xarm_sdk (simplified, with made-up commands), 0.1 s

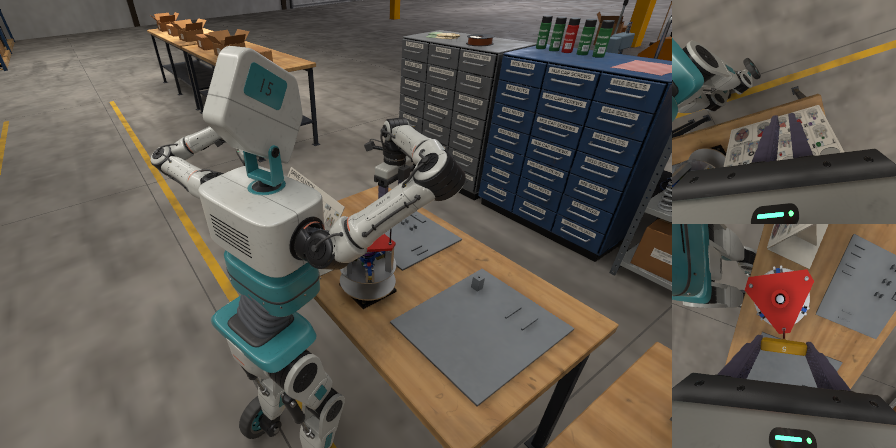R 381 -189 1136, -2 1 -100, 100 -2 -2, 79. L 262 375 1082, 0 0 -100, 40 92 0, 19. Base. Camera -476 -783 1789, 59 58 -56, 68 -74 -5
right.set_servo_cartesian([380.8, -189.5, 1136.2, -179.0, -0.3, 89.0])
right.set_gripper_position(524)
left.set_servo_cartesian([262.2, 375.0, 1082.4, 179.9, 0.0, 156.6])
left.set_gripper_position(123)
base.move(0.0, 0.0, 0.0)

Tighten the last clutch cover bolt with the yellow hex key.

right.set_servo_cartesian([382.1, -189.8, 1137.2, -179.5, -0.6, 95.5])
right.set_gripper_position(454)
left.set_servo_cartesian([262.5, 375.0, 1082.3, 179.9, 0.0, 156.6])
